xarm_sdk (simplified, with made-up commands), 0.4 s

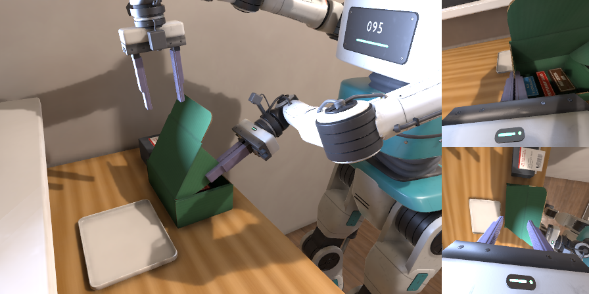R 594 -118 290, -9 -2 -100, -98 -18 9, 68. L 507 -27 122, 85 18 -50, 20 -98 -2, 2. Base. Camera 650 591 524, -23 -86 -46, -96 26 0
right.set_servo_cartesian([593.6, -117.8, 290.1, 174.6, -0.3, -79.4])
right.set_gripper_position(452)
left.set_servo_cartesian([507.1, -27.4, 122.0, -177.9, -60.2, 9.4])
left.set_gripper_position(16)
base.move(0.0, 0.0, 0.0)

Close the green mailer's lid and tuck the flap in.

right.set_servo_cartesian([557.2, -125.6, 257.3, 173.6, 0.0, -77.2])
left.set_servo_cartesian([507.3, -27.4, 121.7, -178.2, -60.0, 9.7])
left.set_gripper_position(22)
base.move(-0.1, 0.0, 0.0)
